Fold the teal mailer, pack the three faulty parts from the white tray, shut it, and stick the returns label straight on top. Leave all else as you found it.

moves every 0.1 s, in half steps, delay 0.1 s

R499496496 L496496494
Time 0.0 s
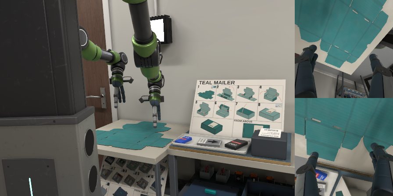C509 R510584571500600500510500600126t500425646i512574647m488574647e503498507 L462558582500600500490500400126t500575645i512426647m488426647e425476526

L496496494t500502499i500498499m500498499
Lt500510495i500490495m500490495
R497498497 Lt500520488i500480489m500480489
Lt500524484i500476485m500476485
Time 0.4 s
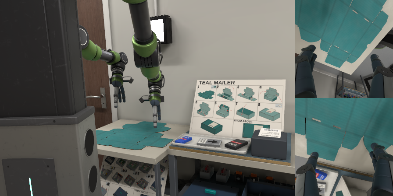C509 R510584571500600500510500600126t500425646i512574647m488574647e503498507 L462558582500600500490500400126t500581643i512421644m488421644e425475526

Lt500519486i500480486m500480486
hold
hold
hold
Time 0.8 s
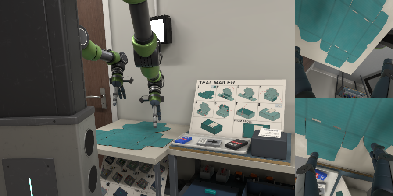C509 R510584571500600500510500600126t500425646i512574647m488574647e503497508 L462558582500600500490500400126t500602628i512399630m488399630e425475526

hold
Rt500498499i500503499m500503499
Rt500490495i500510495m500510495
Rt500480488i500520488m500520488
Rt500476483i500524484m500524484
Rt500481486i500520486m500520486
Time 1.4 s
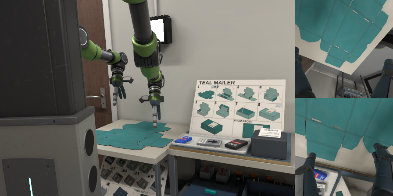C509 R510584571500600500510500600126t500416641i512582643m488582643e503497508 L462558582500600500490500400126t500603627i512398629m488398629e425475526

Rt500489491
hold
hold
R497498497502498501500t500501500i500499500m500499500 L493498496501502498500t500499500i500501500m500501500
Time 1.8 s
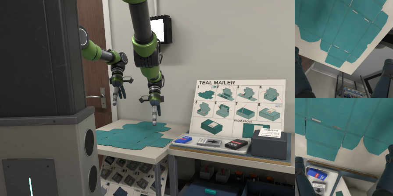C509 R510584571500600500510500600126t500397627i512602629m488602629e503497508 L462558582500600500490500400126t500603627i512398629m488398629e425475526

R491502497508490509500t500510507i500490506m500490506 L480510508504508487500t500490506i500511506m500511506
R484506499516480516500t500513509i500487508m500487508 L465522522510514476500t500487508i500513508m500513508
R480506497522474522500t500513509i500487508m500487508 L452528528513520468500t500488509i500513509m500513509
R477504494524472523500t500511508i500488508m500488508 L448526529516522465500t500488509i500512508m500512508
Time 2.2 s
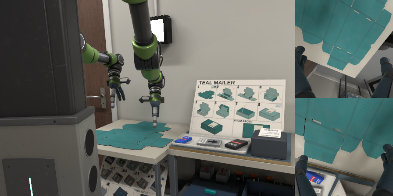C509 R508585572493600505502495600126t500407634i512592635m488592635e503500505 L459561585509600503485504401126t500593633i512408635m488408635e422480525

R478500490524470523500t500512508i500488508m500488508 L446522524518524466500t500489508i500513509m500513509
R479498489524468523500t500512507i500489507m500489507 L443520519519524468500t500487508i500513508m500513508
R479494487525468521500t500512506i500489506m500489506 L441516514520526471500t500486506i500513506m500513506
R479490482523468518500t500511504i500489504m500489504 L440514509520526473500t500487503i500514503m500514503
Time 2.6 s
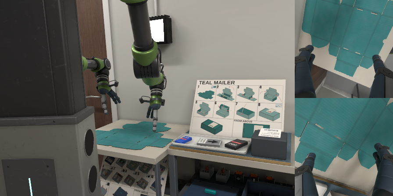C509 R504585571477596517485479597126t500421643i512579644m488579644e503508495 L450565590531595510472519406126t500579643i512422645m488422645e411491521

R478486478524468517500t500510502i500489502m500489502 L438510502522526473500t500489501i500512501m500512501
R479484476524466517500t500513501i500488501m500488501 L435506497523528476500t500488500i500512500m500512500
R480482472525466515500t500511500i500488500m500488500 L434504488523528476500t500488500i500511500m500511500
R479478468525466515500t500510500i500489500m500489500 L434502484524530479500t500488500i500512500m500512500
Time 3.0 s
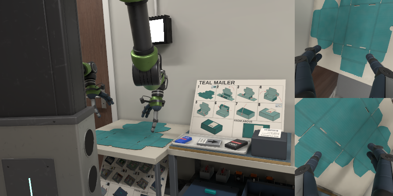C509 R500583568462589525469463587111t500436646i512564647m488564647e503514485 L439567591548586516461537415108t500564646i512438647m488438647e401500514

R480476464523464512500t500510499i500489499m500489499 L432500475523530480500t500488500i500512500m500512500
R481474462524464510500t500510500i500489500m500489500 L432496471525530483500t500488500i500512500m500512500
R482472458524464510500t500510500i500488500m500488500 L431494462527530484500t500488500i500512500m500512500
R484470454525464508500t500511500i500488500m500488500 L432494458528532486500t500488500i500512500m500512500
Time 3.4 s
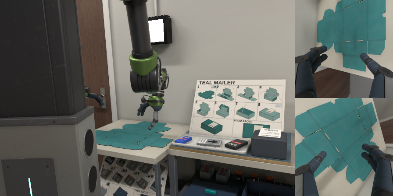C509 R496578561450582528454448572086t500448646i512551647m488551647e502519474 L427567587561577518452554430080t500549646i512452647m488452647e393509505

R484466453525464508500t500511500i500488500m500488500 L432492452527532488500t500488500i500512500m500512500
R483466450523462506500t500511499i500488500m500488500 L432488445527532490500t500488500i500512500m500512500
R484464446524462504500t500511499i500488500m500488500 L432488439526532492500t500488500i500512500m500512500
R485462444525462502500t500512500i500488500m500488500 L434488433527534496500t500488500i500512500m500512500
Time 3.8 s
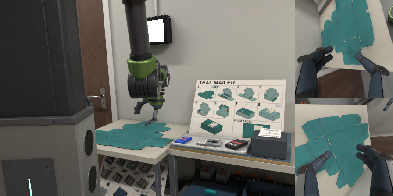C509 R493572553440575527442436551059t500461646i512537647m488537647e501522463 L415565578570569517445568451051t500535646i512466647m488466647e387516492

R488460441525464502500t500512500i500488500m500488500 L436486428526534498500t500488500i500512500m500512500
R489460439523464501500t500512500i500488500m500488500 L437484424527534501500t500497499i500502499m500502499
R489460437523462499500i500493500m500493500 L439484418527534501500t500488496i500510497m500510497
R489458437524462498500t500508498i500494498m500494498 L440482414527536503500t500497500i500503500m500503500
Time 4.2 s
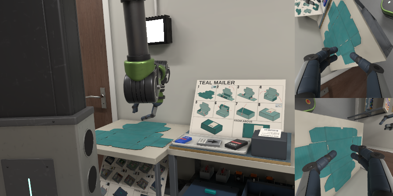C509 R490565542434571523434430526031t500475645i512523647m488523647e499524451 L403563565574566513438575476030t500524645i512476646m488476646e384521479

R490458435523462495500t500502500i500497500m500497500 L443482411525536506500t500489497i500509498m500509498
R491458438521464494500t500505499i500495499m500495499 L446480410525536508500t500501502i500500501m500500501
R494472456516476497500t500514495i500489497m500489497 L449480407522534510500t500497500i500503500m500503500
R497486478t500501500i500499500m500499500 L452480410520532511500t500489496i500509498m500509498
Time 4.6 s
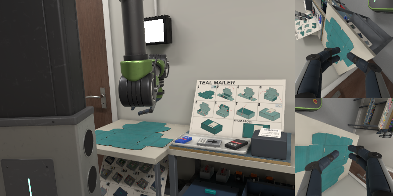C509 R488558531431570517428430500020t500481644i512518646m488518646e496525440 L392559549574567507433574502017t500517644i512483645m488483645e384524465

Rt500508497i500493498m500493498 L469486437514524509500t500498500i500501500m500501500
Rt500494503i500505502m500505502 L485492470t500505502i500498501m500498501
hold
Ri500505502m500505502
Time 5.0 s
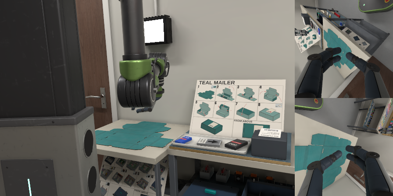C509 R488557530431570517429430497012t500485643i512514645m488514645e496524437 L387557539571570503431570517014t500515644i512484646m488484646e386525455

hold
hold
hold
R502498494 L501498496
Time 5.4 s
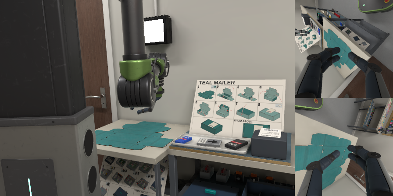C509 R488557530431570517429430497019t500482645i512518647m488518647e496524437 L387557540571570503431570517019t500519645i512483646m488483646e386525455

R500498494 L502498494
hold
hold
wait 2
R501498498 B502504492
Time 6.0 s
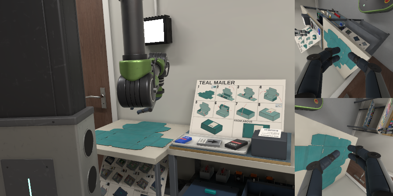C509 R488557529431570517429430497019t500482645i512518647m488518647e496524437 L387557539571570503431570517019t500519645i512483646m488483646e386525455

B506512478
B511521462
B516527449
B519533438
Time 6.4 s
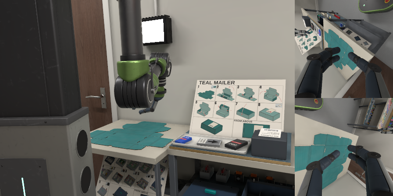C509 R491557528432570522429430501019t500482645i512518647m488518647e492524437 L391557544571570499432570521019t500519645i512483646m488483646e384525461

L494502504 B521536432
B522536431
B521534434
B518530441
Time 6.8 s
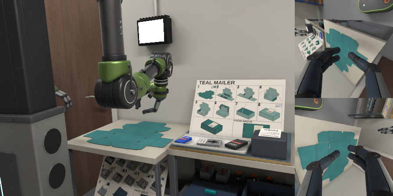C509 R495557528437570534430430516019t500482645i512518647m488518647e479524437 L400557563570570484438570534019t500519645i512483646m488483646e378525482

B514524453
B509517467
B504508484
hold
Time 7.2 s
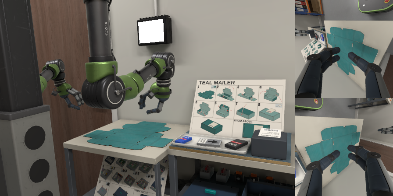C509 R499557527443570543433430526019t500482645i512518647m488518647e470524439 L410557576567570474443570543019t500519645i512483646m488483646e376525498

hold
hold
hold
hold
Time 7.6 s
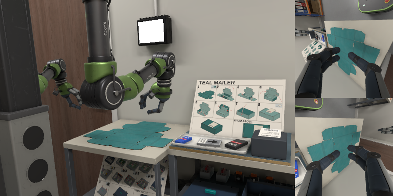C509 R500557526443570544434430526019t500482645i512518647m488518647e470524438 L411557575567570474443570543019t500519645i512483646m488483646e376525498

hold
hold
hold
hold
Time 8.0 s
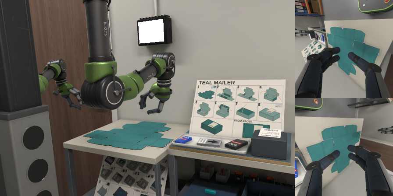C509 R500557527443570543433430526019t500482645i512518647m488518647e470524439 L411557576567570474443570543019t500519645i512483646m488483646e376525499

hold
hold
hold
R498506499e500506500 L498506499e500506500
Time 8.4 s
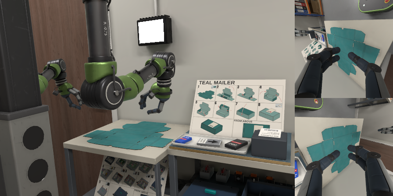C509 R500557526443570544434430526019t500482645i512518647m488518647e470524439 L411557575567570474443570543019t500519645i512483646m488483646e376525499

R499518497e500520500 L499520497e500520500
R499538497e500536500 L499538497e500536500
R501552498e500546500 L499552497e500546500
R501560498e498550499 L501558498e500550500
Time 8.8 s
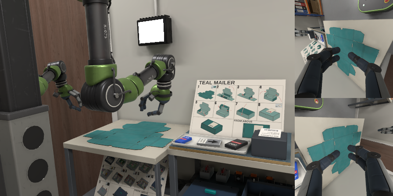C509 R500560526443570543433430526019t500482645i512518647m488518647e470527439 L411560576567570474443570543019t500519645i512483646m488483646e376528498

R501554498e500550500 L501554498e500550500
R499550497e500550500 L501550498e500550500
R499544497e500550500 L499544497e500550500
R499534497e501548503 L499534497e501548504
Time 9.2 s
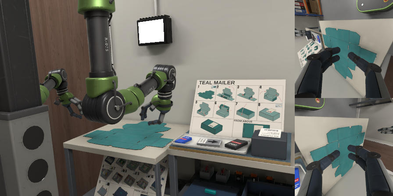C509 R500570526443570543434430526019t500482645i512518647m488518647e470536438 L411571576567570474443570543019t500519645i512483646m488483646e376537498

hold
hold
hold
hold
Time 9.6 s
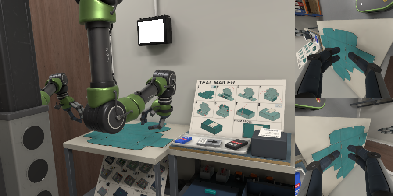C509 R500575526443570544433430526019t500482645i512518647m488518647e470543439 L411575576567570474443570543019t500519645i512483646m488483646e376543499

hold
R472518516 L510534495497500495500
R445538532 L523568493493502489500
R426550545 L530594491492502485500
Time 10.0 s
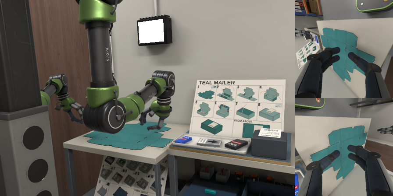C509 R497577528443570543434430526019t500482645i512518647m488518647e470542438 L412578575568569473444571543019t500519645i512483646m488483646e376543498

R421552547 L532594492492502485500
R421552547 L527582490495500490500
R423552546 L520564490497500495500
R429550542 L511538491
